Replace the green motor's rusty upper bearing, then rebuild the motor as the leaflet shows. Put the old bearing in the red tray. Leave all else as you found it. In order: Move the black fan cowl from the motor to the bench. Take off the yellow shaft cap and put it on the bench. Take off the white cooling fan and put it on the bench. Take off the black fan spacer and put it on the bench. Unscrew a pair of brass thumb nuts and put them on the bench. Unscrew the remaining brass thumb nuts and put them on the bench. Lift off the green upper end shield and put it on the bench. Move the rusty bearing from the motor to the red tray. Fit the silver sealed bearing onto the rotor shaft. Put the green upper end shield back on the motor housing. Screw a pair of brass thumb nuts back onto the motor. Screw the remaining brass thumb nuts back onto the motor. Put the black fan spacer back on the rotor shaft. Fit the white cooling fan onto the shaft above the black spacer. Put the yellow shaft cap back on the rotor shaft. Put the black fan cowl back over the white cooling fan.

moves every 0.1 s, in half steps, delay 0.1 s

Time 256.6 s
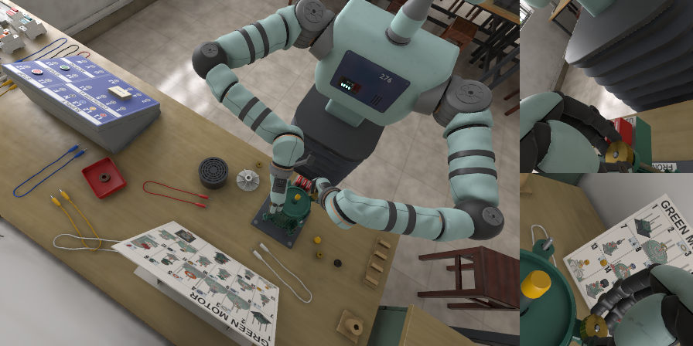C563 R535671310500600499485499401016t512524604i520554605m505554605e484613384 L568671319500600500511500401017t514476604i520446605m505447605e639616289

R503496501501502502500t503511497i499494498m500496498 Lt499489497i499505499m500504499
R503496501501494502500t500502500i500499500m500499500 L502496503499494498500t500498500i500501500m500501500
R501498502502454499500t500499500i500501500m500501500 L502496503499456498500t500501500i500499500m500499500
R502498503502414499500t500499500i500502500m500502500 L502496503500414500500t500501500i500499500m500499500e567488495
R502498503500398500500t500499500i500502500m500502500 L503498501498398501500t501501500i500498500m500498500
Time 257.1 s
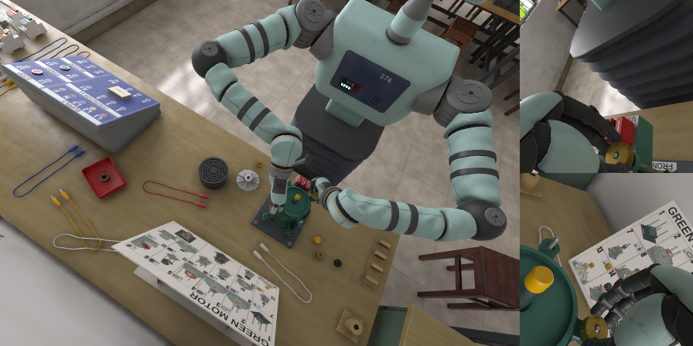C563 R535671310500600501500501400019t511522605i521555606m504554605e483612385 L568670319501600500525500403020t514478605i520445605m505446606e642615289

R501498502500398500500t500498500i500502500m500502500 L503498501498398501500t501501500i500497500m500498500
R500496500500402500500i500502500m500502500 L503498501498400501500i500498500
R499496498499402498500 L504498502500402500500
R500496500501398497500 L503498505501400502500e519522505
R504496502501394497500t501499500m500499500 L500498504499396503500e506558506
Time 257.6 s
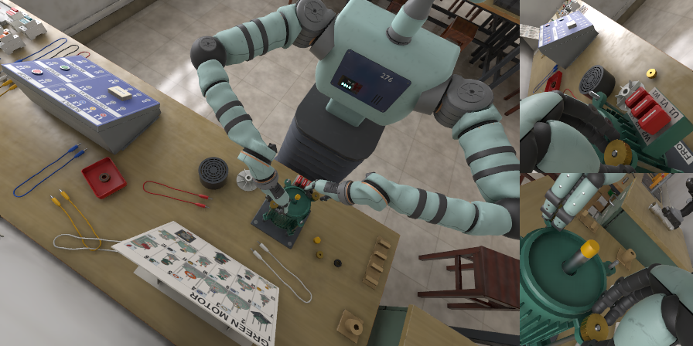C563 R535671310498600500581502442024t511521605i520558605m504558605e483613386 L568671319502600500594498465025t514480605i520442605m505443605e656607288

R504498502502392499500i500501500 L500496500497392502500
R503498501500390500500m501500500 L500494500497388502500m500500499
R504496502500390500500 L498494501497388502500m500500499
R502496503501392502500 L498496504497390502500
R499496503502420503500 L498494504495420503500
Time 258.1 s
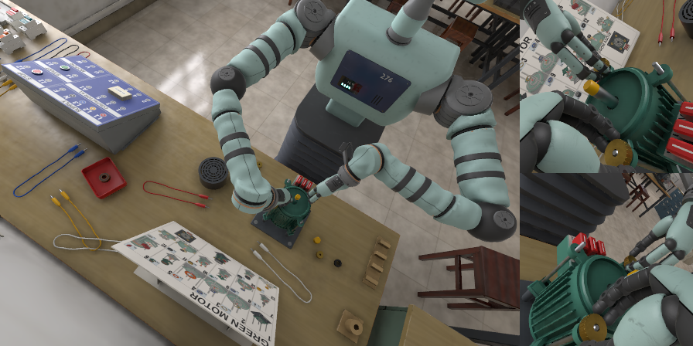C563 R535671310501600499592499540025t512520605i520559605m505558605e498618368 L568671319501600502578498563025t514480605i520443605m505443605e646618289

R501496502502464503500 L497494502494466501500
hold
R500498504499500503500 L501496502t499500500m500499501
R500498504
Rt501501500i500499500 L501496502500500500500t498498500i500501500
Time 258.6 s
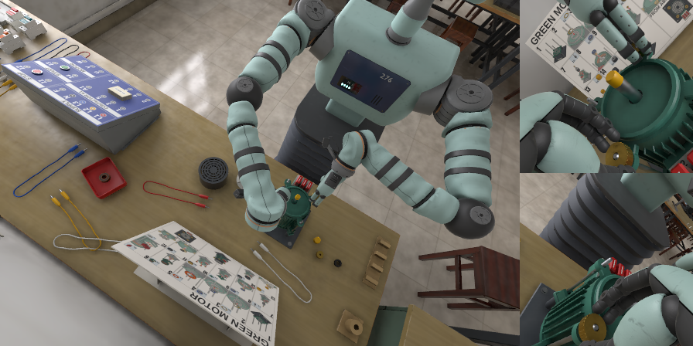C563 R535670310500600500571500570026t512520605i520559605m505558605e506617362 L568670319500600500551500586025t514480605i520442605m505443605e635617290

Rt501506500i500495500m500495500 Lt499494500i500505500m500505500
R501496502500498500500 L500498504500498500500t500494499i500503500m500503499
Rt500501500i500499500m500501500 Lt501488497i499505499m500505498
Rt500506498i499498499m500499499 Lt502482494i499507498m500507497
R500498504500528500500t501514496i499494498m500496498 L501496502500528500500t501482494i499508497
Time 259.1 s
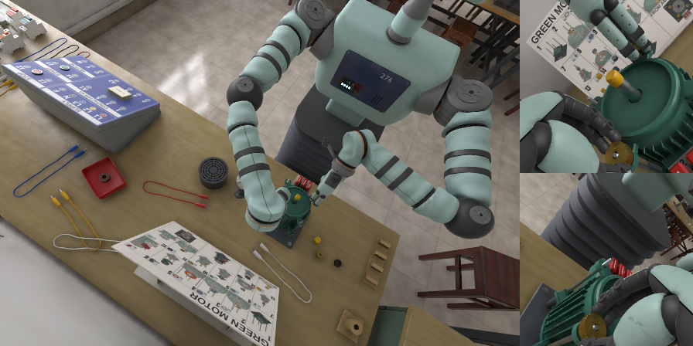C563 R535670310500600500571500571021t513522605i520556606m505556605e507617362 L568670319500600500550500586019t513476605i520445605m505445605e635617290

R500498504500574500500t502519493i499491497m500492497e447526544 L501498502502572499500t501481494i499509497m500509497
R502498503498600501500t502518494 L501498502500600500500t501482494i499509497
R502496503498608501500t503519494i498492498m499493498 L501496502500610500500
R502496503499608498500i498492498 L502498503501610502500e567466499
R501496502498606497500 L502498503502606503500
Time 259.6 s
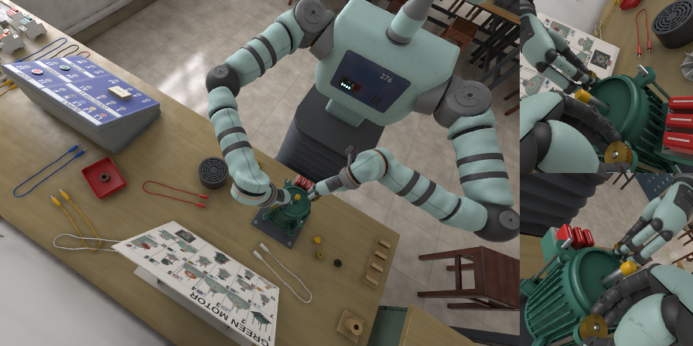C563 R535671310498600500600502500017t512524604i520554605m505554604e493621374 L568671319502600500597498526017t513475604i520446605m505445605e653618289

R501496502497604499500 L501496502503604501500
R502498503497604499500 L500496500503602501500
R502498503499602498500 L500496500501602502500
R502498503499600498500 L501496502501604502500
R504498502499602498500 L499496503503606501500
